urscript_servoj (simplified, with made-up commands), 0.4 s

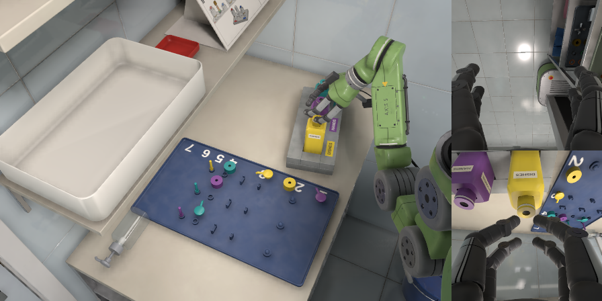R joints 55 -6 72 69 148 159 -26, 444 -481 1041, 56 14 -82, -25 97 0, 17, tips 18 -16 146, 18 17 147, -18 16 146, -18 -16 146. L joints 23 -17 84 43 56 -143 123, 468 359 883, 0 0 -100, 0 -100 0, 126, tips 18 74 147, 18 -74 147, -18 -74 147, -18 74 147. Torso joints 669. Base. Camera 189 321 1873, 37 -52 -77, -86 -51 -7
right: servoj([0.9629, -0.1053, 1.2651, 1.2118, 2.5810, 2.7677, -0.4604])
right: rq_move(220)
right: set_thumb([0.018, -0.016, 0.146])
right: set_index([0.018, 0.017, 0.147])
right: set_middle([-0.018, 0.016, 0.146])
right: set_ring([-0.018, -0.016, 0.146])
left: servoj([0.3976, -0.2928, 1.4665, 0.7550, 0.9820, -2.4974, 2.1549])
left: rq_move(0)
left: set_thumb([0.018, 0.074, 0.147])
left: set_index([0.018, -0.074, 0.147])
left: set_middle([-0.018, -0.074, 0.147])
left: set_ring([-0.018, 0.074, 0.147])
set_torso([0.669])
set_base([0.000, 0.000, 0.0000])

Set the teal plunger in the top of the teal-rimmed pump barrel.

right: servoj([0.9742, -0.1310, 1.3430, 1.1738, 2.5394, 2.8232, -0.5086])
right: rq_move(221)
right: set_index([0.018, 0.016, 0.146])
set_base([0.000, 0.000, -0.0001])
